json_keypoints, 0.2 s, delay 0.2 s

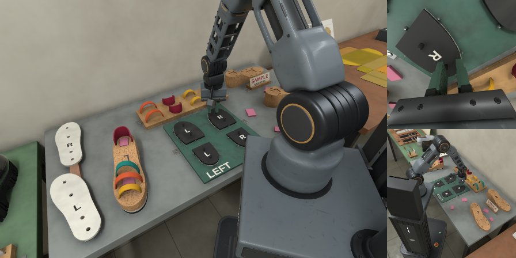R 318 -331 57, 1 -2 -100, 97 24 0, 19. Base. Camera 202 361 555, 21 -72 -66, -97 -24 -5
{"arm": {"points": [317.1, -329.1, 176.8, 299.2, -335.8, 56.7, 337.2, -326.2, 56.9]}, "base": [0.0, 0.0, 0.000]}

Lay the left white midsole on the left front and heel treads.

{"arm": {"points": [367.4, -241.1, 200.8, 332.3, -256.7, 80.5, 405.8, -227.8, 81.2]}, "base": [0.2, 0.0, 0.000]}
